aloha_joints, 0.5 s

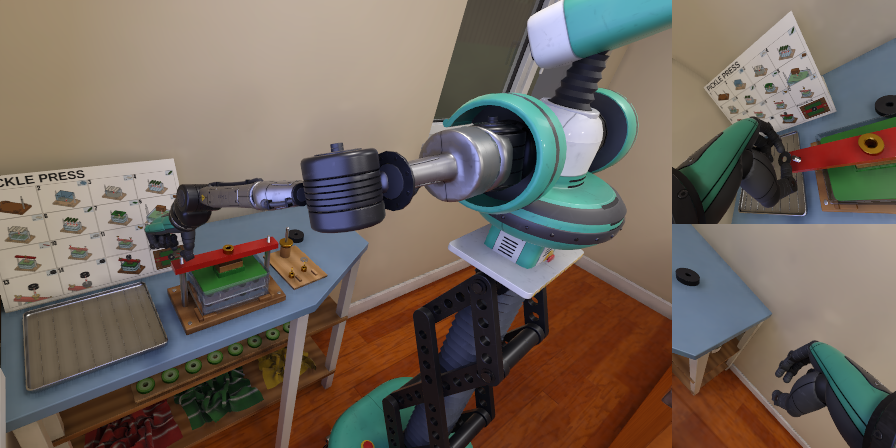R joints 81 65 -112 115 -145 43 -113, 445 -217 154, 0 0 -100, 98 18 0, 18, tips 15 30 125, 24 63 125, 6 63 126, -10 40 66, -21 39 60. L joints 73 90 -99 84 81 -27 18, 433 587 178, 0 1 -100, -97 -26 0, 8, tips 18 -30 106, 18 -63 108, 6 -44 64, -10 -42 57, -22 -41 52. Torso joints 425. Base. Camera -253 808 718, 60 -61 -52, -63 -76 15
[1.273, 1.566, -1.731, 1.471, 1.406, -0.477, 0.308, 0.09, 0.018, -0.030, 0.106, 0.018, -0.063, 0.108, 0.006, -0.044, 0.064, -0.010, -0.042, 0.057, -0.022, -0.041, 0.052, 1.417, 1.139, -1.954, 2.012, -2.531, 0.749, -1.969, 0.19, 0.015, 0.030, 0.125, 0.024, 0.063, 0.125, 0.006, 0.063, 0.126, -0.010, 0.040, 0.066, -0.021, 0.039, 0.060, 0.425, 0.000, 0.000, 0.000]

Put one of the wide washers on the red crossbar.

[1.266, 1.559, -1.736, 1.459, 1.411, -0.466, 0.304, 0.00, 0.018, -0.033, 0.105, 0.019, -0.058, 0.106, 0.006, -0.044, 0.064, -0.011, -0.043, 0.057, -0.021, -0.041, 0.052, 1.417, 1.138, -1.954, 2.011, -2.530, 0.749, -1.969, 0.19, 0.015, 0.030, 0.125, 0.024, 0.063, 0.125, 0.006, 0.064, 0.125, -0.010, 0.040, 0.066, -0.021, 0.039, 0.060, 0.425, 0.000, 0.000, 0.000]
